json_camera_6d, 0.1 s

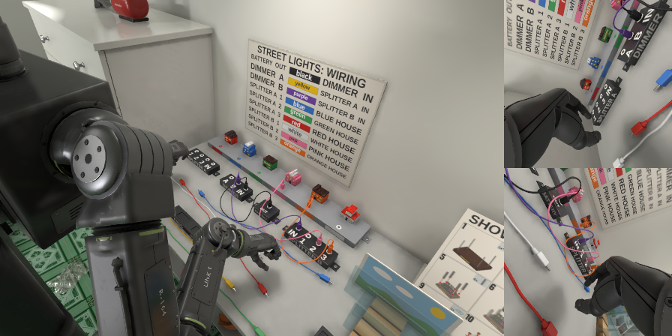R 49 245 721, 40 83 38, 73 -54 41, 14, tips 12 21 105, 13 59 105, 5 37 63, -8 34 55, -18 33 50. L -261 -26 986, -25 37 89, -72 55 -43, 14, tips 13 -21 104, 12 -58 105, 6 -36 62, -8 -34 55, -18 -33 50. Base. Camera 701, 5 -78 -62
{"right": {"position": [0.049, 0.245, 0.721], "rotation": [-0.550, -0.108, 0.828, 0.730, -0.543, 0.415], "gripper": 0.014, "thumb": [0.012, 0.021, 0.105], "index": [0.013, 0.059, 0.105], "middle": [0.005, 0.037, 0.063], "ring": [-0.008, 0.034, 0.055], "little": [-0.018, 0.033, 0.050]}, "left": {"position": [-0.261, -0.026, 0.986], "rotation": [0.650, 0.749, -0.128, -0.716, 0.548, -0.432], "gripper": 0.014, "thumb": [0.013, -0.021, 0.104], "index": [0.012, -0.058, 0.105], "middle": [0.006, -0.036, 0.062], "ring": [-0.008, -0.034, 0.055], "little": [-0.018, -0.033, 0.050]}, "base": [0.000, 0.000, 0.000]}

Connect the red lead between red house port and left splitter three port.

{"right": {"position": [0.034, 0.279, 0.710], "rotation": [-0.486, 0.055, 0.872, 0.784, -0.413, 0.463], "gripper": 0.014, "thumb": [0.012, 0.021, 0.105], "index": [0.013, 0.058, 0.106], "middle": [0.005, 0.037, 0.063], "ring": [-0.008, 0.034, 0.055], "little": [-0.017, 0.033, 0.050]}, "left": {"position": [-0.259, 0.014, 1.003], "rotation": [0.500, 0.864, -0.053, -0.772, 0.417, -0.479], "gripper": 0.015, "thumb": [0.013, -0.020, 0.104], "index": [0.012, -0.058, 0.105], "middle": [0.006, -0.036, 0.062], "ring": [-0.008, -0.034, 0.055], "little": [-0.018, -0.033, 0.050]}, "base": [0.000, 0.000, 0.000]}
